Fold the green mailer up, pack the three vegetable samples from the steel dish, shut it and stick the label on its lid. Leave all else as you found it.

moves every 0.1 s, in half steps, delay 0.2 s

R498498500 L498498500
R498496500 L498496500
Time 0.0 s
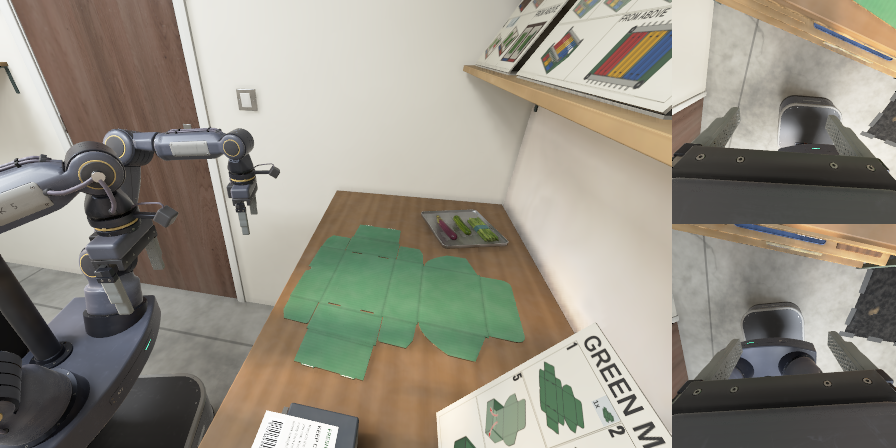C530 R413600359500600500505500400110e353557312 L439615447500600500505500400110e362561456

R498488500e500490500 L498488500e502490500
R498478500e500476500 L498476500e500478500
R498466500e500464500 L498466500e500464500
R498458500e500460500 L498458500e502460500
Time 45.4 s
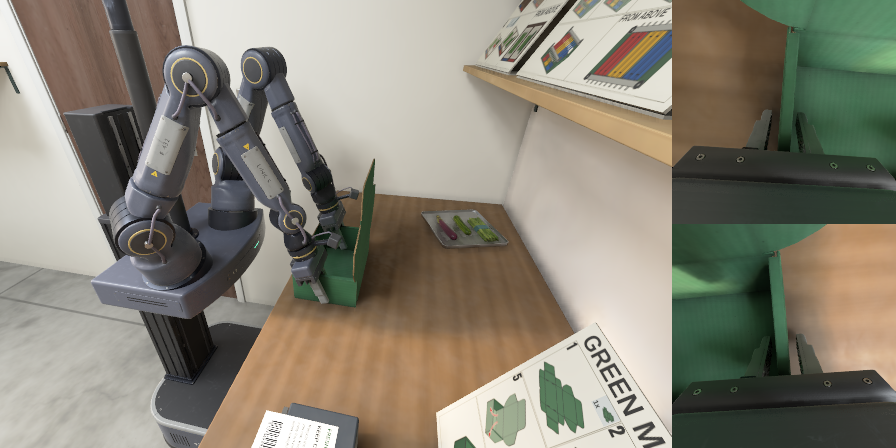C530 R497638395536593492478500402030e441514402 L510638454536593492478500402030e456514471

R466400494500500502500e399464429 L472406522
R482412468502500514500 L505432552500498500500
R495426440504500528500 L537460584500494498500
R503432422506500534500 L561478607502490498500
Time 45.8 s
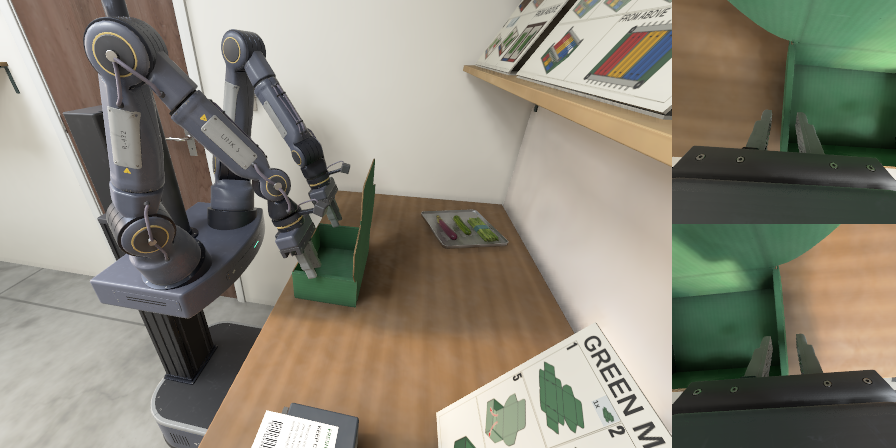C530 R489617395536593493478501402030e420504391 L504618457537593491478500402030e441504486

R505432416508500536500 L572484619502490498500
R505432414508500536500 L574486619500492498500
R505438420508500532500 L573490611500492498500
R503462450504500520500 L581494591500490498500
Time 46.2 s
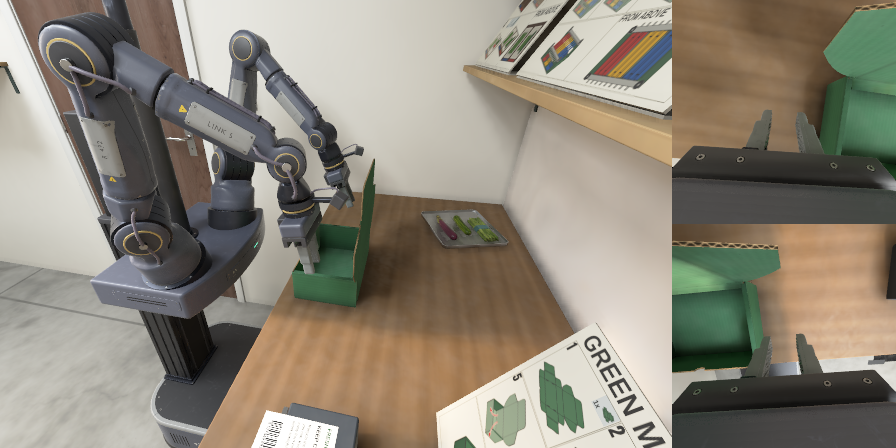C530 R490604381516599497478500402030e415504377 L515614477538592494484500401030e441504501

R500488482 L587500569500490498500
L595506549500490498500
L600510537500492498500
L604512529500492496500
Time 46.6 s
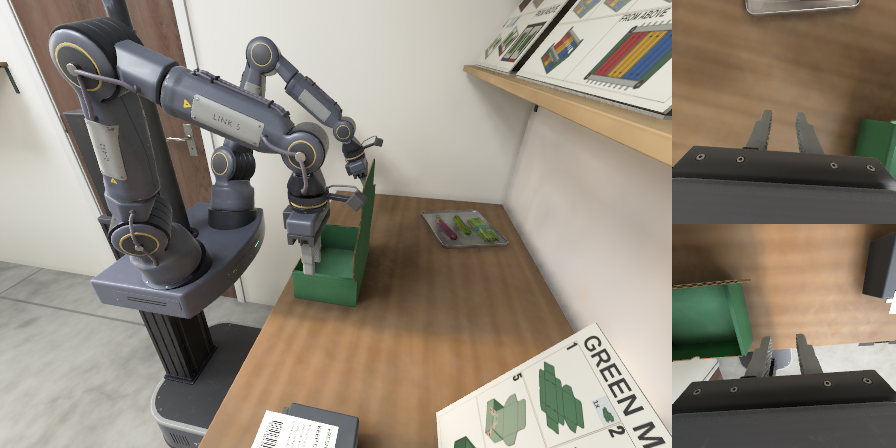C530 R491595370500600500478500402030e419506375 L535613498539592496491500400030e449508507

L602512527500490496500
L602510527500490496500
L602510527500492498500
L602510527502492498500
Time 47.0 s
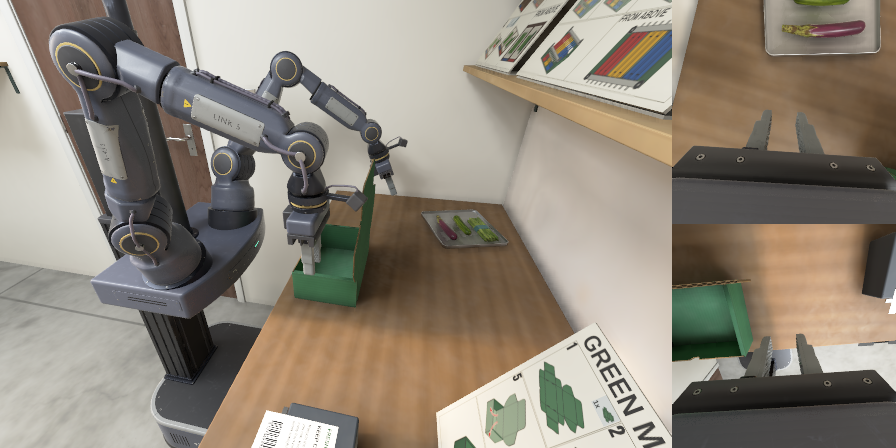C530 R491595370500600500478500402030e419506375 L557615505541591499497500400030e466517505

L604512527500490496500
L602514527500490496500
L590520525500492498500
L566544515500494498500
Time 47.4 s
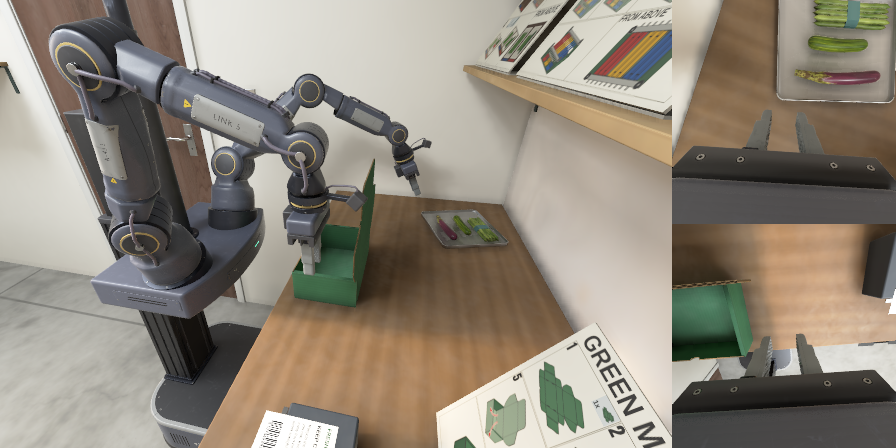C530 R491595370500600500478500402030e419506375 L579618511541591501504500400030e481531504

L534566508
L512550502
L502518502
R498498498 L498498498
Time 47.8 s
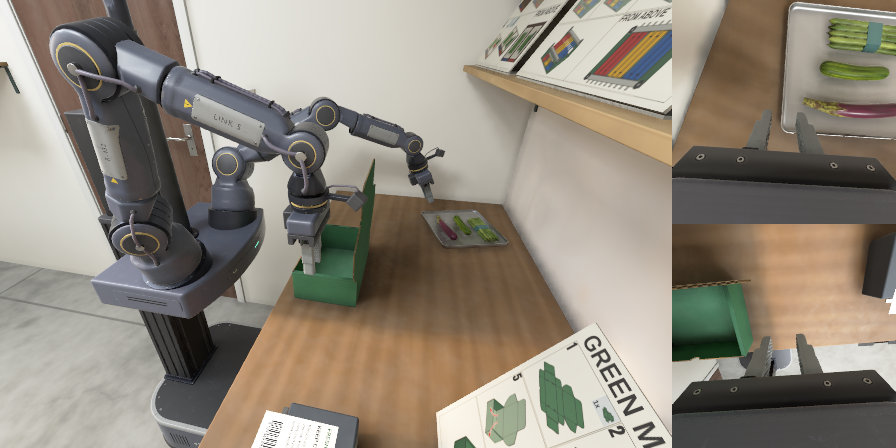C530 R491595370500600500478500402030e419506375 L591629514541591503507500400030e492547504

hold
hold
hold
R498500498
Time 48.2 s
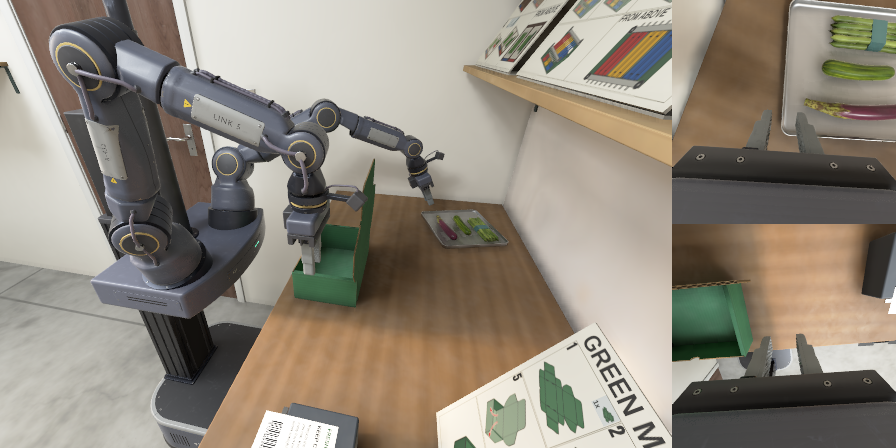C530 R491595370500600500478500402030e419506375 L591630514542591503507500400030e493549504

L496496498
R498500498
hold
hold
hold
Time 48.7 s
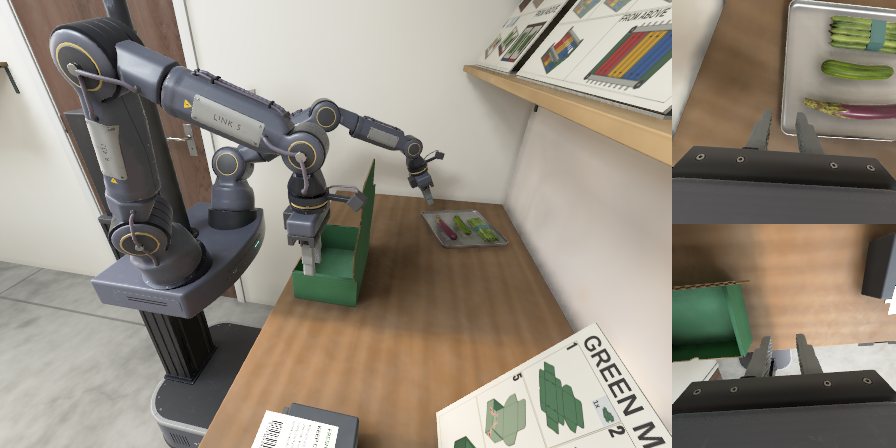C530 R491596370500600500478500402030e419506375 L591629514542591503507500400030e493548504

L502524500500498500500
L504546502
L502548502
L500530500
L498522500
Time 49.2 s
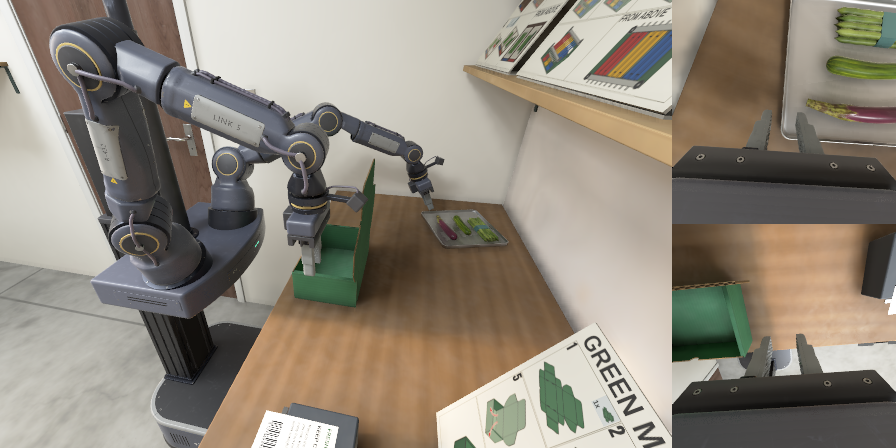C530 R491596369500600500478500402030e419506375 L591634514542591503508500400030e494552504

L498520500
L498512500
hold
hold
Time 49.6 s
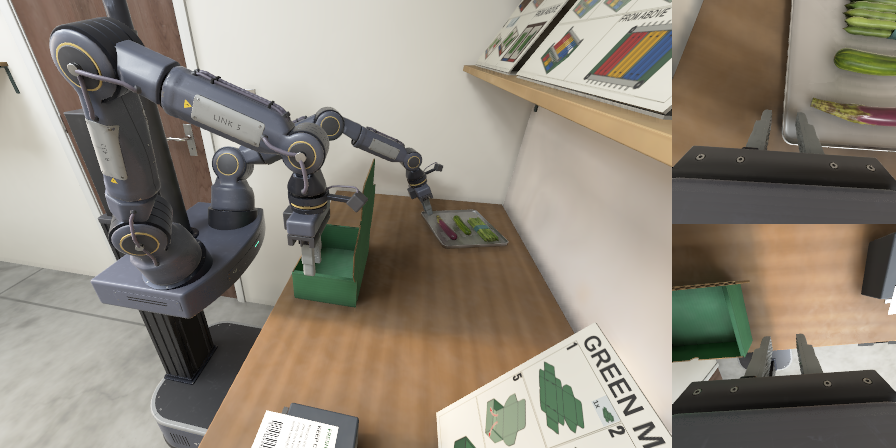C530 R491596370500600500478500402030e419506375 L592641514542591503508500400030e496555504

L498498498500500500470
hold
hold
hold
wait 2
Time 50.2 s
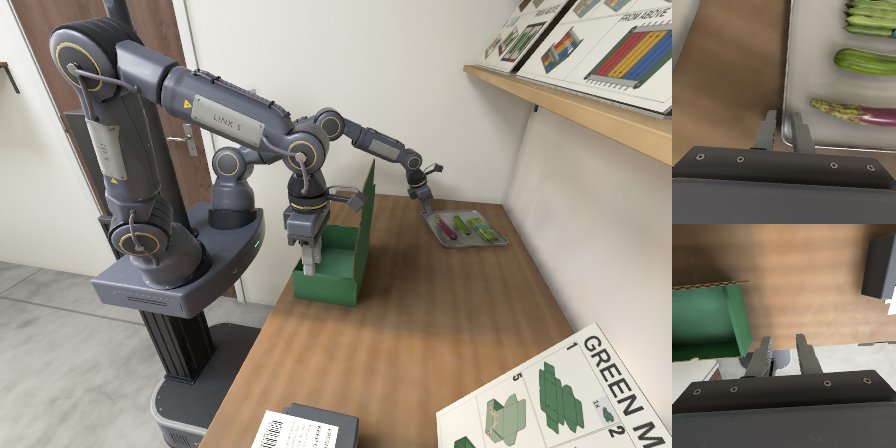C530 R491596370500600500478500402030e419506375 L592641514542591503508500400012e496555504

L496498500
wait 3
L492498502
L468498508
L440498515
